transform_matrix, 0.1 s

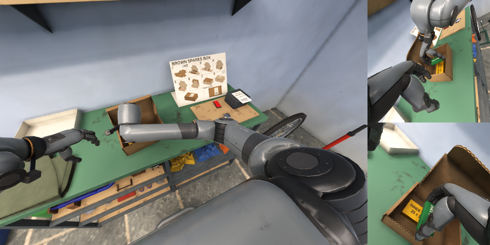R 566 56 107, -2 -1 -100, 98 19 -2, 71, tips 16 -6 124, 27 80 125, 6 82 125, -16 80 121. L 472 220 184, 11 0 -99, -67 74 -8, 59, tips 16 -9 124, 27 -84 125, 6 -85 124, -16 -84 121. Base. Head -24 50. Camera 122 -30 607, 59 -26 -76, -40 -92 0
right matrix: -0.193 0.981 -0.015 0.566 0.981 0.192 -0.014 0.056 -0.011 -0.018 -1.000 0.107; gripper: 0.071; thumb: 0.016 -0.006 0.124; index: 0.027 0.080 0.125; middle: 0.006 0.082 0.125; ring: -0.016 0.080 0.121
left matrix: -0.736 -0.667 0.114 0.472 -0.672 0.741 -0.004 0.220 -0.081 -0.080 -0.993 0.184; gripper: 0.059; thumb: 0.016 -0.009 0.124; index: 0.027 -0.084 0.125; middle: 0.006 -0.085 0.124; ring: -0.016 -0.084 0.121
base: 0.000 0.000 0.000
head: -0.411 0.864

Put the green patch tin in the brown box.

right matrix: -0.192 0.981 -0.010 0.582 0.981 0.192 -0.007 0.060 -0.005 -0.011 -1.000 0.070; gripper: 0.056; thumb: 0.018 0.018 0.127; index: 0.026 0.066 0.123; middle: 0.006 0.074 0.124; ring: -0.016 0.078 0.121
left matrix: -0.736 -0.667 0.114 0.472 -0.672 0.741 -0.005 0.219 -0.081 -0.081 -0.993 0.184; thumb: 0.016 -0.008 0.124
